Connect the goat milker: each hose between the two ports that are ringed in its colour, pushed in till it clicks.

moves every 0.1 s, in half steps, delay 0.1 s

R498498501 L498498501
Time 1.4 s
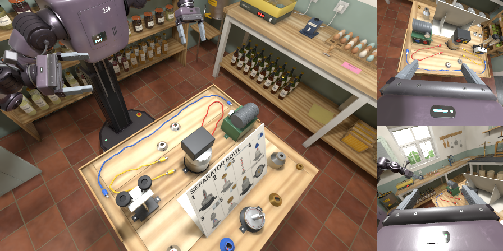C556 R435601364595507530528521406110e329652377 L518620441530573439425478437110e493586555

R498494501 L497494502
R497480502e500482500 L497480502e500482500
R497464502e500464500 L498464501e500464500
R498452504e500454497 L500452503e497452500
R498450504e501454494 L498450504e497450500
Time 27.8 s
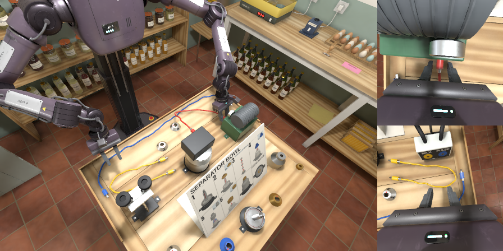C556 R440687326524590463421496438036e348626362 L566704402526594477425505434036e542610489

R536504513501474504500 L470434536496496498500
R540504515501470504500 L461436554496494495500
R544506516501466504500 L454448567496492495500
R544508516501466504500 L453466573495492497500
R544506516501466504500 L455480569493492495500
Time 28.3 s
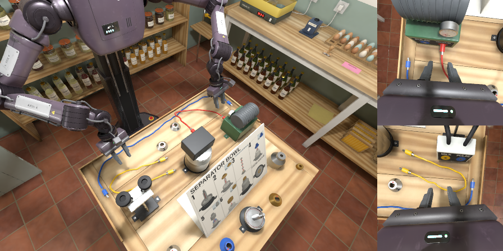C556 R451689330529591471442493419036e356630359 L556688415531592475429504430036e541601507

R544506516501464502500 L464488557495492494500
R544508514501464502500 L475492540496494495500
R543508512501466502500 L486496521499496498500
R541508513500466500500
R541508513500466500500
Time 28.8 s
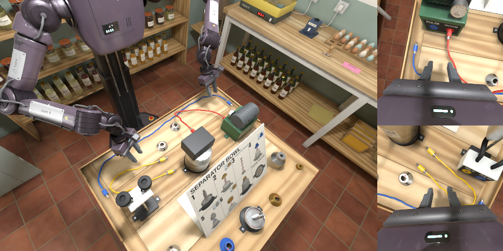C556 R464691334535592483473493404036e366633357 L549686427536590473433504426036e539598516

R541506513503466500500
R540504515503466500500
R540504515503466500500
R540504515504464499500
R540506515506466498500
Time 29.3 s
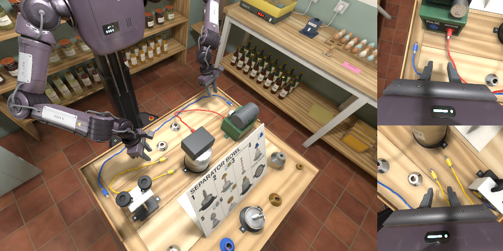C556 R474693337537593496502494400036e375634355 L549686426535590474433504426036e539598516

R537510514506468498500e552504497
R533516512506468498500
R526524510505472496500
R516530508503476495500
R507530505502484496500
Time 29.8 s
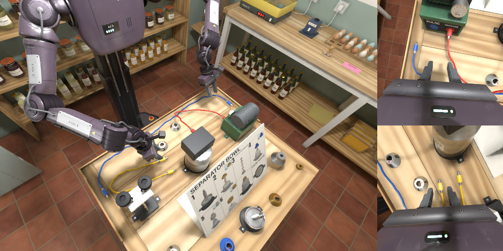C556 R485699341538591514535500406036e388634354 L550686426535590474433504426036e539598516

R501524502500490497500
R498512501
hold
R497498502500500500500
hold
hold
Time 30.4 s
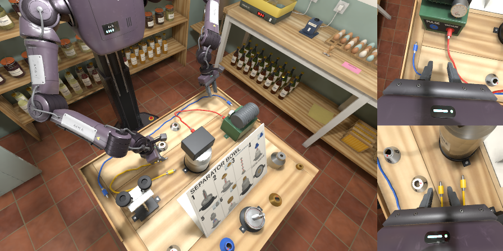C556 R486703342538591517542500409036e389635354 L550686426535590474433504426036e539598516

R497500500
hold
hold
L497500500
R497498500
hold
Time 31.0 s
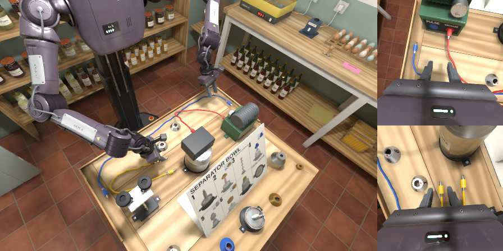C556 R486703341538591517542500409036e389635354 L549686426535590474433504426036e539598516

hold
R494518499500502500500
R494536499502504499500
R497544500
R497542500500502500500
R496534501 L497498500
